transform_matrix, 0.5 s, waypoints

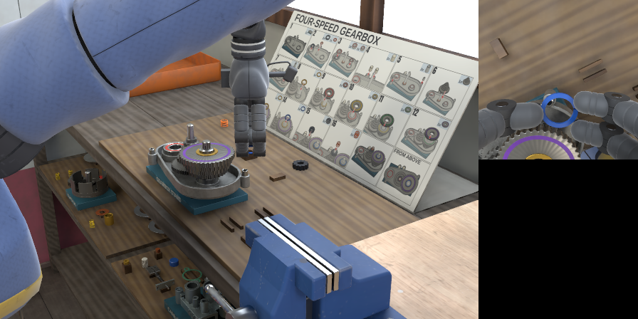R 595 -224 123, 1 0 -100, -79 -61 0, 27, tips 0 -26 158, 15 24 160, -15 24 160. Base. Camera -299 -922 597, 71 58 -40, 62 -78 -2
matrix: 0.610 -0.793 0.008 0.595 -0.793 -0.610 -0.003 -0.224 0.007 -0.004 -1.000 0.123; gripper: 0.027; thumb: 0.000 -0.026 0.158; index: 0.015 0.024 0.160; middle: -0.015 0.024 0.160
base: 0.000 0.000 0.000

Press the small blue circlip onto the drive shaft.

matrix: 0.258 -0.966 0.000 0.559 -0.966 -0.258 -0.001 -0.146 0.001 0.000 -1.000 0.139; gripper: 0.012; thumb: 0.000 -0.020 0.156; index: 0.015 0.019 0.158; middle: -0.015 0.019 0.158
base: 0.000 0.000 -0.001
